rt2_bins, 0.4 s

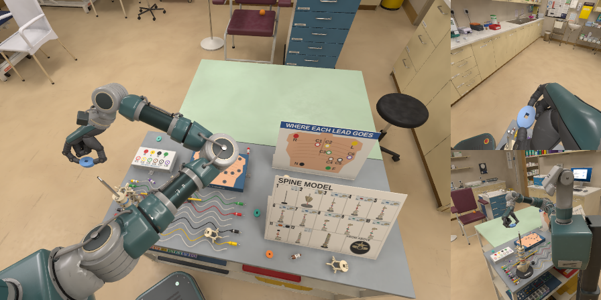R 358 -171 416, -39 31 -86, 60 80 1, 26, tips 17 19 107, 16 75 108, 6 45 63, -10 43 56, -22 42 51. Base. Camera -174 -336 969, 50 -29 -82, -55 -83 -5

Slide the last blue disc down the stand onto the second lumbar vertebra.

0 127 131 117 128 128 129 226 128 128 128 128 128 128 128 128 128 128 128 128 128 128 128 128 128 128
